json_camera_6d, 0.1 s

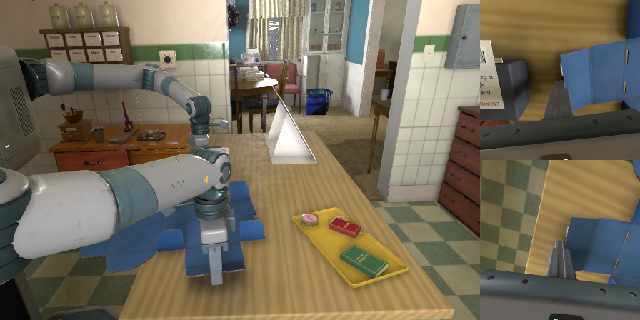R -50 255 654, 3 92 38, -15 -37 91, 0. L -133 55 1139, 4 92 39, 15 38 -91, 0. Base. Camera 523, -3 -92 -39
{"right": {"position": [-0.050, 0.255, 0.654], "rotation": [-0.987, 0.088, -0.131, -0.155, -0.373, 0.915], "gripper": 0.000}, "left": {"position": [-0.133, 0.055, 1.139], "rotation": [0.987, -0.092, 0.129, 0.155, 0.381, -0.912], "gripper": 0.000}, "base": [0.000, 0.000, 0.000]}

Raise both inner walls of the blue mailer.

{"right": {"position": [-0.054, 0.225, 0.664], "rotation": [-0.987, 0.089, -0.133, -0.157, -0.377, 0.913], "gripper": 0.000}, "left": {"position": [-0.131, 0.039, 1.111], "rotation": [0.987, -0.092, 0.128, 0.154, 0.377, -0.913], "gripper": 0.000}, "base": [0.000, 0.000, -0.001]}
